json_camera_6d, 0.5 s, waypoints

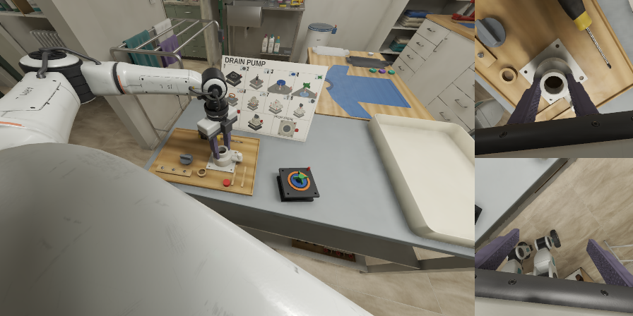R 404 184 187, 0 61 79, 47 70 -54, 128. L -59 -26 602, 0 61 79, 65 -60 47, 47. Base. Head 32 52. Camera 526, 0 -61 -79
{"right": {"position": [0.404, 0.184, 0.187], "rotation": [0.885, -0.368, 0.285, 0.466, 0.704, -0.536], "gripper": 0.128}, "left": {"position": [-0.059, -0.026, 0.602], "rotation": [-0.760, -0.513, 0.400, 0.650, -0.600, 0.466], "gripper": 0.047}, "base": [0.000, 0.000, 0.000], "head": [0.558, 0.914]}

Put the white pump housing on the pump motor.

{"right": {"position": [0.405, 0.183, 0.187], "rotation": [0.885, -0.368, 0.285, 0.466, 0.704, -0.536], "gripper": 0.128}, "left": {"position": [-0.049, -0.055, 0.548], "rotation": [-0.760, -0.513, 0.399, 0.650, -0.600, 0.466], "gripper": 0.037}, "base": [0.000, 0.000, 0.000], "head": [0.557, 0.914]}
